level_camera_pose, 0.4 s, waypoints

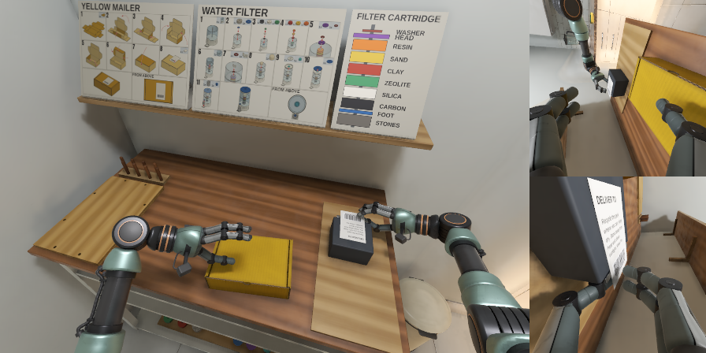R 325 613 496, -81 34 47, -29 -94 17, 11, tips 0 -14 144, 12 15 146, -12 14 146. L -70 517 320, 92 37 9, -37 93 -4, 109, tips 0 64 145, 12 -63 147, -12 -63 147. Base. Head 0 41. Camera 1563, 0 66 75, 100 0 0
R581653374419534547471406517011t500500500i500500500m500500500 L483629330592537509463593496109t500500500i500500500m500500500 B500500500 E500500

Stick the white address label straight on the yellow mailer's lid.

R581653374419534547471406517000t500506501i500493501m500494501
